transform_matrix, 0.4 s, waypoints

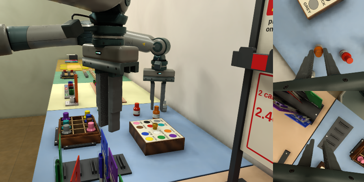R 525 -271 168, 0 0 -100, -50 87 0, 26. L 780 130 56, 0 0 -100, -96 26 0, 28. Base. Camera 476 -702 353, 24 94 -25, 97 -24 3
right matrix: -0.865 -0.501 0.001 0.525 -0.501 0.865 0.001 -0.271 -0.001 0.000 -1.000 0.168; gripper: 0.026
left matrix: -0.264 -0.965 -0.004 0.780 -0.965 0.264 0.002 0.130 -0.001 0.004 -1.000 0.056; gripper: 0.028
base: 0.000 0.000 0.000

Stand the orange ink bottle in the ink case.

right matrix: -0.865 -0.501 0.001 0.525 -0.501 0.865 0.000 -0.271 -0.001 0.000 -1.000 0.168
left matrix: -0.264 -0.965 -0.004 0.780 -0.965 0.264 0.002 0.131 -0.001 0.004 -1.000 0.056; gripper: 0.000
